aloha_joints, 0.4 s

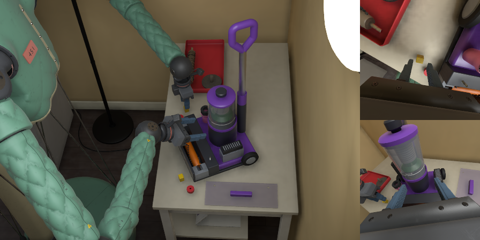R joints 41 42 -88 120 -19 -54 80, 626 -11 198, 78 41 -46, 46 -89 -2, 71. L joints 28 48 -64 109 46 -80 75, 571 236 55, 0 0 -100, 34 -94 0, 36. Torso joints 864. Base. Camera 691 -1118 1652, -7 62 -78, 100 0 -8
[0.491, 0.837, -1.122, 1.899, 0.803, -1.392, 1.314, 0.32, 0.717, 0.735, -1.535, 2.095, -0.328, -0.937, 1.398, 0.65, 0.864, 0.000, 0.000, 0.000]

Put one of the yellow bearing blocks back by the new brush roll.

[0.487, 0.834, -1.124, 1.891, 0.795, -1.383, 1.313, 0.32, 0.872, 0.731, -1.648, 2.050, 0.426, -1.135, 1.162, 0.33, 0.865, 0.000, 0.000, 0.000]
